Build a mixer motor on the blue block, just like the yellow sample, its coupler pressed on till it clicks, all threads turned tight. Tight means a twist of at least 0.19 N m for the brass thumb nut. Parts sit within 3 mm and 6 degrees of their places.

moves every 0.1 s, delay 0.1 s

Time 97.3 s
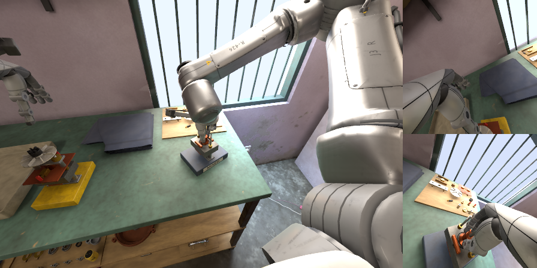C541 R502595357500600501522499598015t516535634i526565635m507567636r489547560e569500344 L388555341500600500546500411104t509510633i525388635m506387635r489387631e357545251 E473541

R501499499i500501500m500501500
Rt500499500i500501500m500501500
R501498499t500498500i500503500m500503500
R500493499t499494500i500507500m500506500r500499503
R500485499i500505500m500504500r500499505e504492494
R501475499t500497499m500501499r500499506e509488490
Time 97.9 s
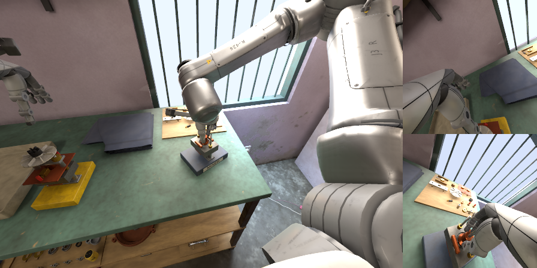C541 R502593356500600501522499598026t515530635i526571635m507573636r489546562e570498342 L388555341500600500546500411104t509510633i525388635m506387635r489387631e357545251 E473541

R501466499r500499506e513488488
R501462500r500498505e514488488
R501463502i499500500r500498504e513490488
R500467508500499500500e513493490
R500472517500497500500e513498493
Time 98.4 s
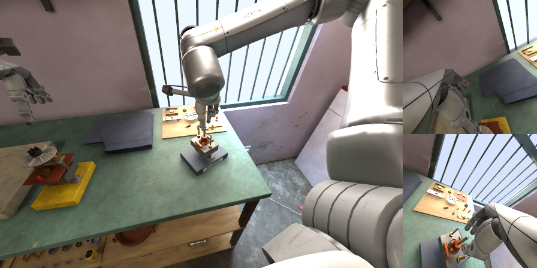C541 R502577357500600501522499598028t515528634i526573635m507573635r489544570e576493337 L388555342500600500546500411104t509510633i525388635m506387635r489387631e356545251 E473541

R501486530500496500500e511505500
R503501541501495500500e508511505
R503513548501494500500e505516509
R503519550501493500500e502518512
R503522550501493501500e500519513
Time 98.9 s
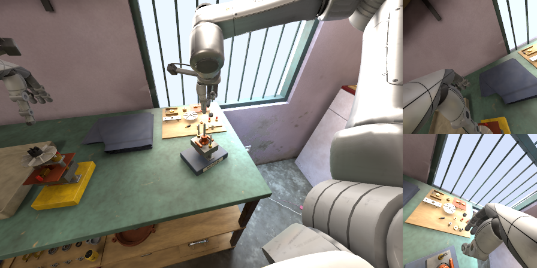C541 R502573377500600501513499599028t515528634i525573635m507573635r489543571e581497338 L388555342500600500546500411104t509510633i525388635m506387635r489387631e356545251 E473541

R504523550501493501500e498519513
R504523551501493500500e495519514
R503522551502493500500e492520515
R503523551502493501500e490521515
R502523550502493501500
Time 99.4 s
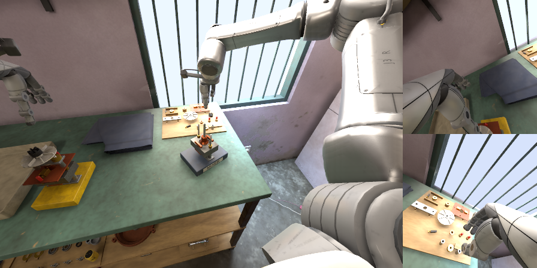C541 R504586404501600501500499600028t515528634i525573635m507573635r489543571e579507345 L388556341500600500546500411104t509510633i525388635m506387635r489387631e356545251 E473541

R502522550502493501500
R502522550501493501500
R503523551501493501500
R503523550502493501500
R502521547502493501500
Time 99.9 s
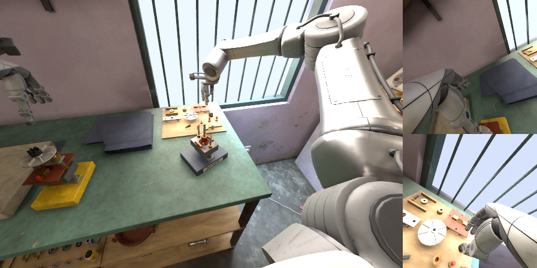C541 R505596429500600500488500599028t515528634i525573635m507573635r489543571e573518351 L388555341500600500546500411104t509510633i525388635m506387635r489387631e356545251 E473541

R502519542502494501500
R502514530502496501500
R501509518
R500504507502499500500
R499501502
